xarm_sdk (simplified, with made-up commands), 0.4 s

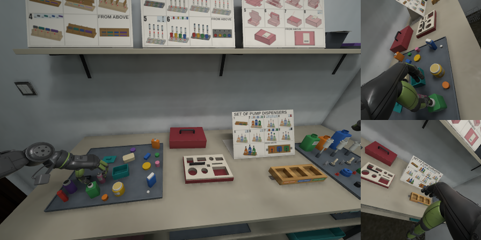R 332 -334 464, -1 0 -100, 100 0 -1, 96, tips 15 -12 123, 21 106 124, 4 106 125, -13 107 122, -28 104 102. L 374 443 114, 1 1 -100, -69 72 0, 46, tips 15 -16 124, 23 -77 125, 6 -77 125, -10 -40 66, -22 -39 60. Base. Head 10 30. Camera 110 16 606, 85 15 -50, 17 -99 0
right.set_servo_cartesian([332.3, -334.3, 464.0, -179.5, 0.1, 90.0])
right.set_gripper_position(850)
right.move_thumb(14.9, -12.1, 123.0)
right.move_index(21.1, 105.7, 124.2)
right.move_middle(3.9, 106.3, 125.3)
right.move_ring(-12.5, 106.7, 121.6)
right.move_little(-28.2, 104.4, 102.2)
left.set_servo_cartesian([373.7, 443.3, 113.7, -179.9, 0.6, -136.3])
left.set_gripper_position(411)
left.move_thumb(15.2, -15.8, 124.0)
left.move_index(23.5, -77.3, 125.1)
left.move_middle(6.1, -77.1, 124.9)
left.move_ring(-9.8, -40.2, 65.8)
left.move_little(-21.5, -38.8, 59.6)
base.move(0.0, 0.0, 0.0)
head.move(9.8, 30.2)

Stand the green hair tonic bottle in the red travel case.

right.set_servo_cartesian([332.2, -333.8, 464.2, -179.5, 0.1, 90.0])
right.move_thumb(14.9, -12.0, 123.1)
right.move_index(21.1, 105.6, 124.3)
right.move_ring(-12.6, 106.7, 121.6)
left.set_servo_cartesian([358.7, 473.4, 97.4, -180.2, 0.3, -140.8])
left.set_gripper_position(412)
left.move_thumb(15.3, -15.8, 124.0)
left.move_index(23.2, -76.9, 125.0)
left.move_middle(6.1, -77.2, 124.9)
left.move_ring(-9.8, -40.3, 65.9)
left.move_little(-21.3, -38.8, 59.7)
